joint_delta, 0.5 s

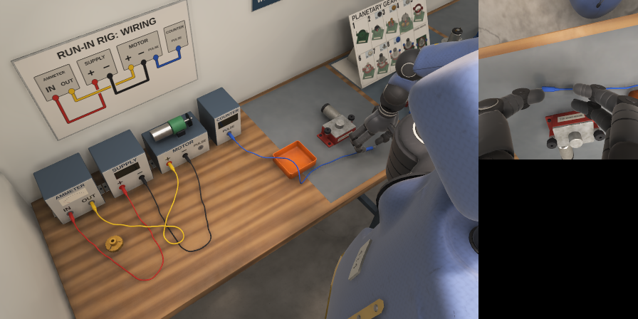R joints 84 134 -117 125 -55 -15 39, 106 -738 57, 9 -5 -99, 81 59 5, 45, tips 0 -34 161, 15 34 163, -15 34 163. Torso joints 856. Base. Camera 241 258 1142, 21 -58 -79, -95 -30 -3

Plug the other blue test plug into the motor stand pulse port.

R509493508500466488702495t500502497i500496497m500496497 T497 B500500500
